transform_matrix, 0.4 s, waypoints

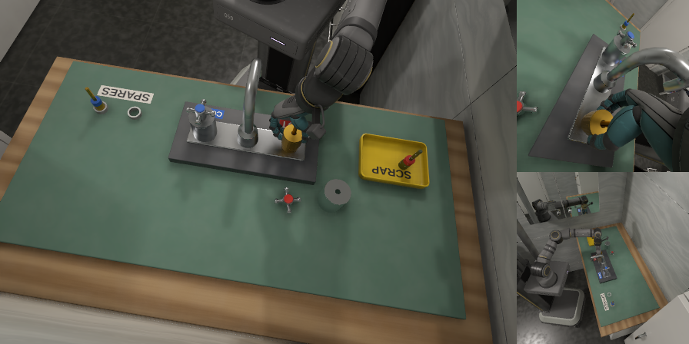R 439 295 78, 2 34 -94, 0 -94 -34, 38, tips 10 14 104, 21 64 105, 5 66 105. Base. Camera 752 372 616, -35 -16 -92, -53 85 5
matrix: 1.000 0.000 0.017 0.439 -0.006 -0.940 0.340 0.295 0.016 -0.340 -0.940 0.078; gripper: 0.038; thumb: 0.010 0.014 0.104; index: 0.021 0.064 0.105; middle: 0.005 0.066 0.105
base: 0.000 0.000 0.000

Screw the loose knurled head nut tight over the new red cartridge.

matrix: 0.884 -0.440 0.158 0.437 -0.468 -0.831 0.301 0.294 -0.001 -0.340 -0.940 0.077; gripper: 0.023; thumb: 0.020 0.035 0.100; index: 0.019 0.055 0.104; middle: 0.005 0.054 0.102
base: 0.000 0.000 -0.001
